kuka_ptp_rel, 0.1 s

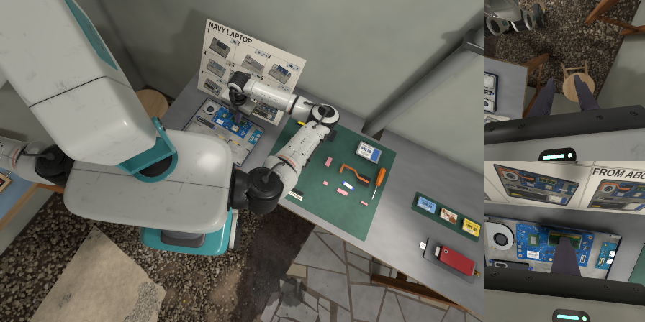R joints 74 36 -90 104 -105 84 93, 430 -139 26, 1 0 -100, -42 -91 0, 0. L joints 83 86 -66 120 99 -105 -145, 338 401 216, 0 0 -100, -1 100 0, 42. Torso joints 385. Base. Camera -73 -191 940, 33 1 -95, 12 -99 3

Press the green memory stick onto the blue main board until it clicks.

R: PTP_REL {A1 0.62, A2 0.24, A3 0.48, A4 0.70, A5 0.61, A6 0.77, A7 0.29}
R: GRIP(0.3)
L: PTP_REL {A1 0.02, A2 0.21, A3 0.03, A4 0.20, A5 0.07, A6 0.06, A7 0.00}
